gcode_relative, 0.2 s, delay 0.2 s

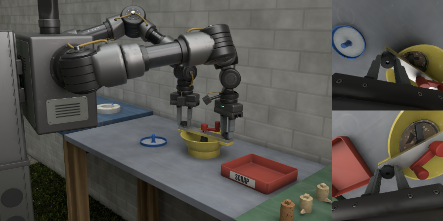R 618 -184 104, 0 0 -100, 4 100 0, 31. L 563 23 104, 0 0 -100, 59 -81 0, 31. Base. Camera -201 -1177 508, 48 84 -24, 87 -49 0

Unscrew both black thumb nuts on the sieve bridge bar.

T1 G91 G1 X0.0 Y0.0 Z0.0 A0.0 B0.0 C7.0 S22.5
T2 G91 G1 X-0.5 Y0.5 Z-0.1 A0.0 B0.0 C7.0 S21.6
